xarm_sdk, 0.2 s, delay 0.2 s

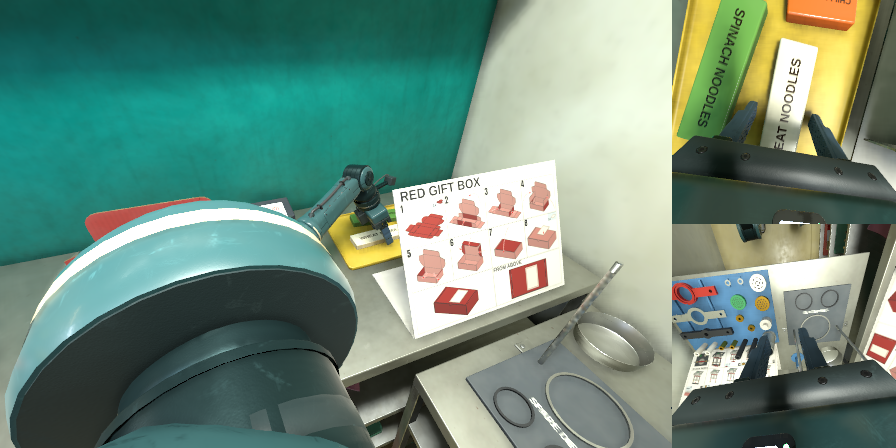R 399 -38 254, 9 0 -100, 0 100 0, 40. L 484 599 25, 41 -4 -91, -9 -100 0, 72. Base. Head 63 35. Camera 69 78 518, 37 73 -58, 89 -45 0
right.set_servo_cartesian([398.9, -37.7, 254.3, -179.9, 5.2, -179.9])
right.set_gripper_position(311)
left.set_servo_cartesian([483.5, 598.9, 24.8, 179.9, -24.4, -5.3])
left.set_gripper_position(558)
base.move(0.0, 0.0, 0.0)
head.move(63.0, 35.5)

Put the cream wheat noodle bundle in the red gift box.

right.set_servo_cartesian([398.9, -37.7, 254.2, -179.9, 5.2, -179.9])
left.set_servo_cartesian([483.5, 598.9, 21.8, 180.0, -24.4, -5.3])
left.set_gripper_position(426)
base.move(0.0, 0.1, 0.0)
